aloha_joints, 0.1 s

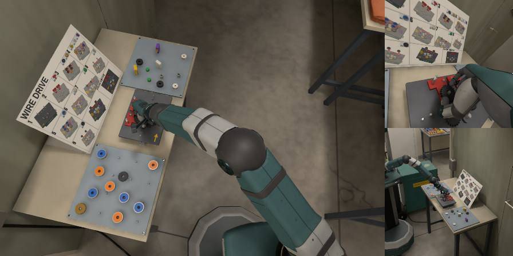R joints -43 56 81 3 22, 556 498 938, -9 22 -97, 90 43 1, 21, tips 17 22 107, 17 70 108, 6 45 63. Torso joints 728. Base. Camera 138 330 1827, 39 -5 -92, -2 -100 5
[-0.750, 0.982, 1.407, 0.059, 0.381, 0.21, 0.017, 0.022, 0.107, 0.017, 0.070, 0.108, 0.006, 0.045, 0.063, 0.728, 0.000, 0.000, 0.000]

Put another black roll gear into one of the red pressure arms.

[-0.750, 0.994, 1.401, 0.053, 0.381, 0.06, 0.016, 0.024, 0.105, 0.017, 0.066, 0.106, 0.006, 0.044, 0.063, 0.728, 0.000, 0.000, 0.000]
